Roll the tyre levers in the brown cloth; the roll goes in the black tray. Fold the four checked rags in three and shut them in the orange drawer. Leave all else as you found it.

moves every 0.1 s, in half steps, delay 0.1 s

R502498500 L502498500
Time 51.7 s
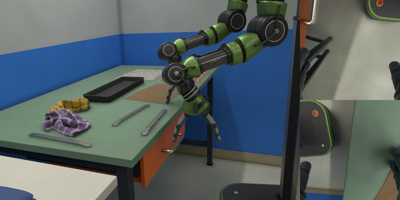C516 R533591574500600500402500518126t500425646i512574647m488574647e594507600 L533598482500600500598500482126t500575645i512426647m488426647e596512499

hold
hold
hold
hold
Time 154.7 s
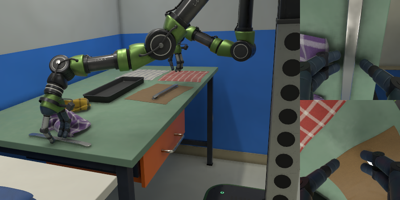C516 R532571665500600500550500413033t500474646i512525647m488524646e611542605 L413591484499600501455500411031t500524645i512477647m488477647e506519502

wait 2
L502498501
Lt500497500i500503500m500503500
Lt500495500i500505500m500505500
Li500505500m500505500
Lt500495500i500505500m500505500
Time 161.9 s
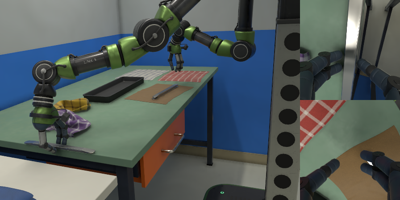C516 R532571665500600500550500413033t500474646i512525647m488524646e611542605 L417592469511596525464528411023t500520646i512480647m488480646e499510488

Lt500501499i500506499m500499500
Lt500490496i500507497m500506498
Lt500480492i500513495m500512495
Lt500474489i500518493m500518493
Lt500477490i500519493m500519493
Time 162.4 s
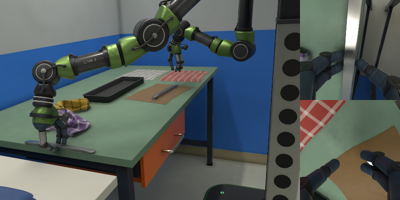C516 R532571665500600500550500413033t500474646i512525647m488524646e611542605 L417592469511596525464528411019t500517644i512481647m488481646e499510488

Lt500480491
Li500520492m500520492
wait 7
L502496501
L502494501
L503492503t500481492
L505488505
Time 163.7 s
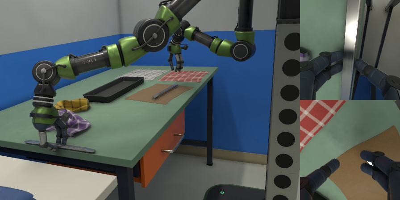C516 R532571665500600500550500413033t500474646i512525647m488524646e611542605 L417592469511596525464528411017t500515644i512481647m488481646e499510488

L506484509
L507482511
L509484512498500500500
L509486512
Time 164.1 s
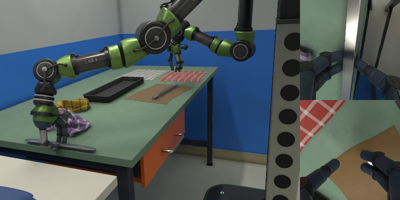C516 R532571664500600500550500413033t500474646i512525647m488524646e611542605 L418591470511596525464527411017t500515644i512481647m488481646e501512489

L509486512498500500500
L509486512
L509488510
L506490507
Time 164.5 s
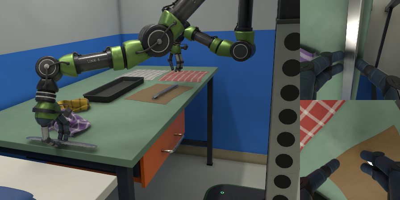C516 R532571664500600500550500413033t500474646i512525647m488524646e611542605 L419590472510596524463526411017t500517645i512482646m488482646e503515491

hold
hold
hold
hold
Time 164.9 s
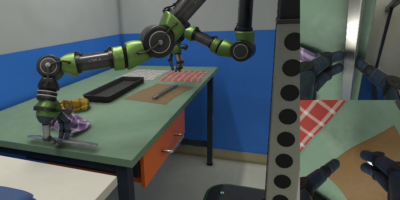C516 R532571665500600500550500413033t500474646i512525647m488524646e611542605 L419589472510596524463526411017t500517645i512482646m488483646e504515491

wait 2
L507490502499502502500
L512484505497504503500
L521474511495506503500
L529462518493510506500
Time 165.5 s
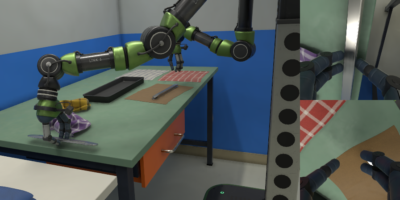C516 R532571664500600500550500413033t500474646i512525647m488524646e611542605 L420588473510597524463526411017t500517645i512482646m488483646e505516491

L541450525492516508500
L551440531490520509500
L559440539488526509500
L563444548488530509500
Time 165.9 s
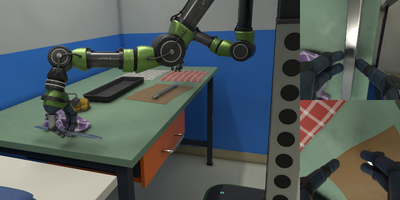C516 R532571664500600500550500413033t500474646i512525647m488524646e611542605 L425582476508598518455520413017t500517645i512482646m488482646e514524495

L566458560490534509500
L566472566494536508500
L565484573496538507500
L564492575498538507500
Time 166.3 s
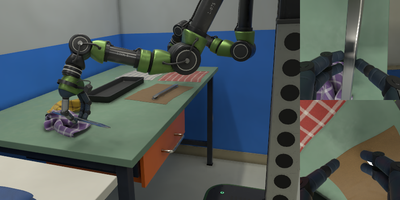C516 R532571665500600500550500413033t500474646i512525647m488524646e611542605 L435575484505599511439512421017t500517645i512482646m488482646e528533500

L564494575497538505500
L564496575497538505500
L562496577497538505500
L562496575495538505500
